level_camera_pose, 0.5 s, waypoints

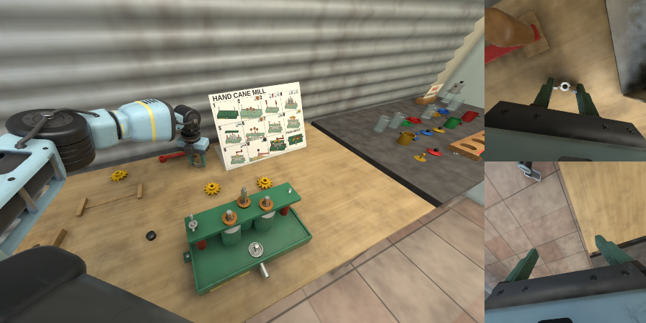R 440 168 159, 0 100 -1, -23 1 97, 110. L -186 455 509, 0 100 0, 97 0 -24, 43. Base. Head 17 41. Camera 476, 0 66 75, 100 0 0
R610542290500600499477501597110 L453614377500600500597500476043 B500500500 E500500

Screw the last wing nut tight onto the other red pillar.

L454588377500600500597500476033
